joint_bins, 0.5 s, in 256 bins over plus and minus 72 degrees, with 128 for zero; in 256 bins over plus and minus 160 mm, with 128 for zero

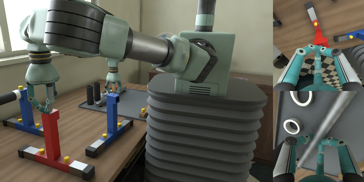R joints 84 51 -101 86 -119 89 17, 529 -350 833, 0 0 -100, -99 14 0, 20, tips 0 -25 146, 6 13 140, -6 13 140. L joints 116 55 -114 101 -108 103 -77, 482 332 1016, 1 0 -100, 4 -100 0, 0, tips 0 5 145, 6 -3 145, -3 -4 145. Torso joints 352. Base. Camera 50 830 1280, 25 -91 -32, -96 -27 2

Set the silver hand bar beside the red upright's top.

130 129 128 129 128 130 128 7 128 128 128 131 124 129 125 125 129 128 128 128 128 128 128 128 87 128 128 128 128 128 128 128 128 128 128 128 128 128
